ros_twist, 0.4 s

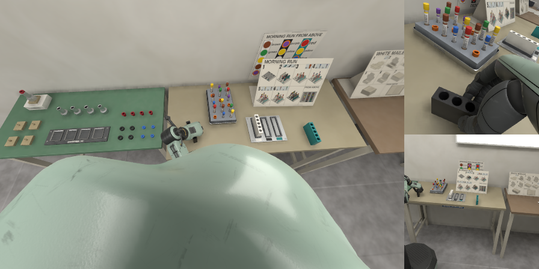R 431 262 51, 22 25 -94, 75 -67 0, 23, tips 20 32 149, 31 74 150, 8 75 150, -14 48 80. Base. Camera 86 27 853, 39 19 -90, 44 -90 0

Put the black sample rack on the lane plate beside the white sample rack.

twist: {linear: {x: 0.000, y: 0.000, z: 0.004}, angular: {x: 0.00, y: 0.00, z: 0.00}}
gripper: {position: 0.004}
thumb: {thumb_x: 0.008, thumb_y: 0.082, thumb_z: -0.027}
index: {index_x: -0.005, index_y: -0.041, index_z: -0.013}
middle: {middle_x: -0.002, middle_y: -0.036, middle_z: -0.018}
ring: {ring_x: -0.002, ring_y: 0.000, ring_z: -0.014}
cmd_vel: {linear: {x: 0.000, y: 0.000}, angular: {z: 0.000}}
